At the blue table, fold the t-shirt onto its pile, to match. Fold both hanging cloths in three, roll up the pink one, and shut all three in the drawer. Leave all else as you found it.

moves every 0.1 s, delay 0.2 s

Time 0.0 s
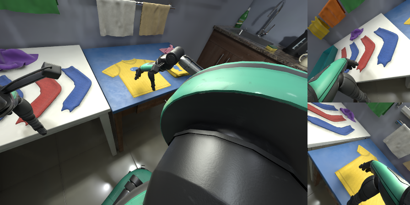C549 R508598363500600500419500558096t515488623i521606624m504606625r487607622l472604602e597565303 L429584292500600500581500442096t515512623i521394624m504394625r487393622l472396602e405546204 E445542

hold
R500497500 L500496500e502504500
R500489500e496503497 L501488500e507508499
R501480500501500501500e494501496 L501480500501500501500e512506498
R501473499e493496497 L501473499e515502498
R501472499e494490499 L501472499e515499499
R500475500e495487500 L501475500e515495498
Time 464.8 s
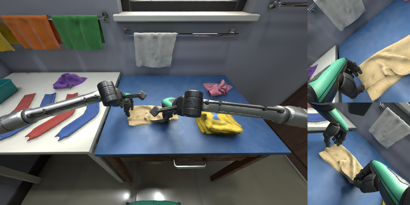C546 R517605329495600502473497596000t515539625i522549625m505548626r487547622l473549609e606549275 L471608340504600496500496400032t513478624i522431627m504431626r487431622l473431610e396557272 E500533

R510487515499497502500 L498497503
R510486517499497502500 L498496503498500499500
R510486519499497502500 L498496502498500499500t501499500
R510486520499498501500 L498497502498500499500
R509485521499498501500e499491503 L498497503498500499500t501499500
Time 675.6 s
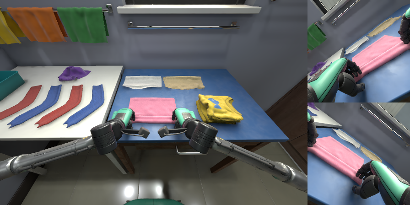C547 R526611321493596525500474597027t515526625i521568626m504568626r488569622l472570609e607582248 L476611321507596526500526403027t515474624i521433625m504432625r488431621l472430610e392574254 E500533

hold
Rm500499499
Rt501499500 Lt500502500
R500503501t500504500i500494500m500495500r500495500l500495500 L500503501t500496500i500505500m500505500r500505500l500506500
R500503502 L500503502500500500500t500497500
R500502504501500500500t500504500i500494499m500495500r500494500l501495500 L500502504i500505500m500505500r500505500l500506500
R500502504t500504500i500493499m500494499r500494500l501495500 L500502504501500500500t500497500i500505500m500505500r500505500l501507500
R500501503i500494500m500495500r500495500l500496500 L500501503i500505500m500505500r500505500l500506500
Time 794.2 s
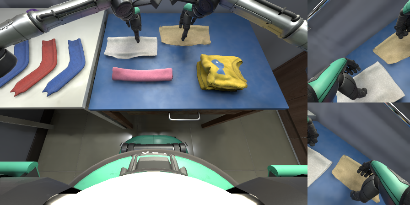C570 R536591369495600505500495600057t515511625i521583625m504582625r487583621l472585610e601546283 L485592368505600504500504400056t515489625i521417625m504417625r487417622l472415609e413544291 E500556

R537505502e516498485 L538504503
R538506502e516498484 L539504504501500500500
R539507502501500500500e515498484 L540505503
R540509501e514498484 L541506503
R539508502 L540506503
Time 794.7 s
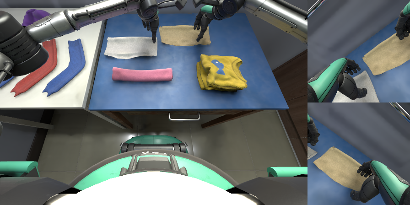C570 R553593370495600505500495600057t515511625i521583625m504582625r487583621l472585610e609545275 L502594369505600504500504400056t515489625i521417625m504417625r487417622l472415609e429545296 E500556

R525506501 L527504501501500500500
R510503500
hold
hold
hold
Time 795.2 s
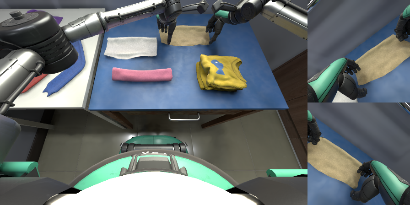C569 R569597371494600505500495600057t515511625i521583625m504582625r487583621l472585610e614545270 L519597371505600505500505400056t515489625i521417625m504417625r487417622l472415609e443546299 E500556

hold
R500503501t500503500i500497500m500497500r500497500l500499500 L500503502t500498500i500503500m500503500r500503500l500503500
R499506503501500500500t500505500m500499500r500496500l500497500 L500506503501500500500t500496500i500502500m500501500
R499508504t501515499i500492500m500496500 L500509503t501485498i500508499m500504499
R500508504501500500500t500503500i500498500m500499500 L500508502501500500500t500498500i500501500m500501500
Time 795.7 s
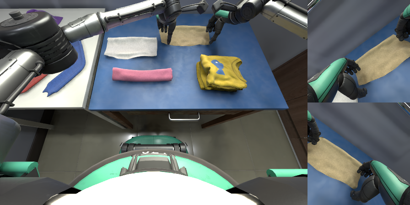C569 R569597371495600506500494600056t515511625i521582625m504582625r487583621l472585610e614545270 L519597371505600505500505400055t515488625i521418625m504418625r487418622l472416609e443546298 E500556

R501508503t500497500 L500507501t500503500m500501500
R500508501 L500507501501500500500i500498500
R500507501i500501500 L500507500t500503500
R500507500i500501500 L500507500
R500507500 L500507500
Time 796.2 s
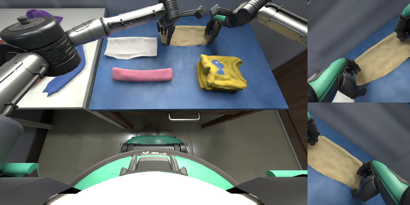C569 R569601373495600507500493600048t515516624i521578625m504580625r487580621l472582610e613547271 L519601372505600507500507400049t515485625i521421625m504420625r487420622l472418609e444548298 E500556

R500507499 L500507500
R500507500 L500507499
R500506500 L500506500
hold
R500503499 L500503500
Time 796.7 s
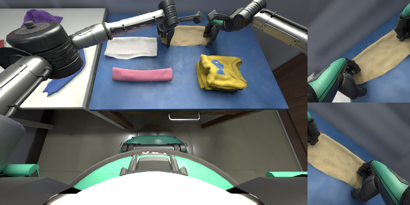C569 R569605373495600507500493600050t515514624i521579625m504580625r487580621l472582610e612548271 L519605372505600507500507400050t515486625i521421625m504420625r487420622l472418609e445550297 E500556

R500503500
hold
Rm501499500
Rt500505500i500495500m500495500r500495500l500497500 Lt500495500i500505500m500505500r500505500l500505500
L499503501
R500503501501500500500i500495500m500495500r500495500l500497500 Li500505500m500505500r500506500l500505500
Rt500505500i500495500m500495500r500495500l500497500 L499503502501500500500t501495500i500504500m500505500r500506500l500505500
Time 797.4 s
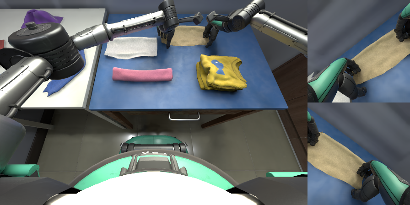C569 R569605374495600507500493600047t515515624i521577625m504577625r487577621l472580610e612548272 L519605373505600507500507400046t514485624i521424625m504423625r487423622l472421609e445550298 E500556

R501503502501500500500i500495500m500495500r500495500l500496500 Li500504500m500505500r500506500l500505500
R501503502501500500500i500495500m500495500r500496500 L499503502502500500500t501495500i500504500m500505500r500506500l500505500
R501504502502500500500t501505500i500495500m500495500r500496500l500496500 Lt500494500i500504500m500505500r500506500l500505500
Rt501506500i500495500m500495500r500496500l500496500 L499503502502499501500t500494500i500504500m500505500r500506500l500505500
R501504501502500500500i500495500m500495500r500496500l500496500 L499504503502499501500t500493499i500504500m500505500r500506500l500505500
